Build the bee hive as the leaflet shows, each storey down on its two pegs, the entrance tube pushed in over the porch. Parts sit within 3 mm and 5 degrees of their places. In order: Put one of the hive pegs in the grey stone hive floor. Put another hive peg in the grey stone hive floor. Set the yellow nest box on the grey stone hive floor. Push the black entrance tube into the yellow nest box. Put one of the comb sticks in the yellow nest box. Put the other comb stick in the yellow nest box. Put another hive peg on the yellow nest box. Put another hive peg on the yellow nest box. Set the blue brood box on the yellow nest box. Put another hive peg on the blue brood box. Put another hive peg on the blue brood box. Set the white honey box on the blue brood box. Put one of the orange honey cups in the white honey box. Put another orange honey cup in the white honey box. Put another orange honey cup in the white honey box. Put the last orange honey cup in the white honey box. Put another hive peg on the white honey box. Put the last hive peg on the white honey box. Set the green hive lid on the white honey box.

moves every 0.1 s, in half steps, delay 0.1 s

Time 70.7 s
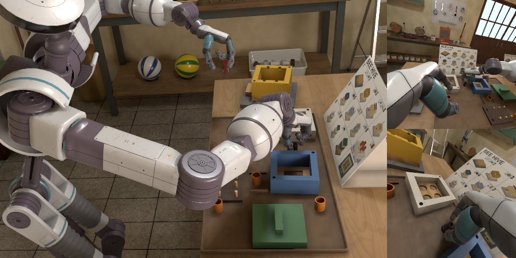C535 R569749573501600499583499555018t521532654i523584655m509555593e486683461 L507693633503575433400500496024t521473653i522411655m509446593e379653727

Rt500507500i500495500
hold
Rt500506500i501495500
Rt500505500i501495500
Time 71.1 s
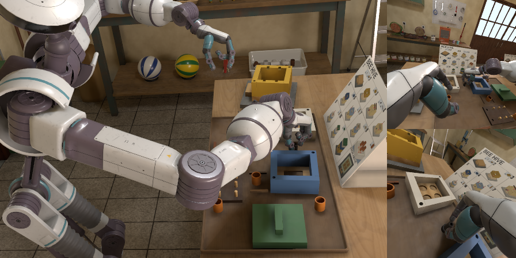C535 R569749573501600499583499555008t521538654i523579655m509555593e486683461 L507693633503575433400500496024t521473653i522411655m509446593e379653727

Rt500505500i501495500
Rt500505500i500495500
Rt500502499i500498499
Rt501506498i501495498m500500498
Rt501509497i501492497m500499496
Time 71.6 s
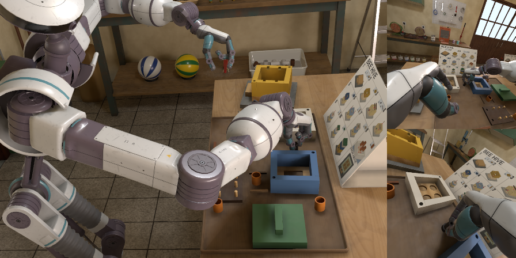C535 R569749573501600499583499555004t521541654i524576655m509555593e486683461 L507693633503575433400500496024t521473653i522411655m509446593e379653727

Ri501491497
Rt501509497m500500496
Rm500500496
Rm500500496
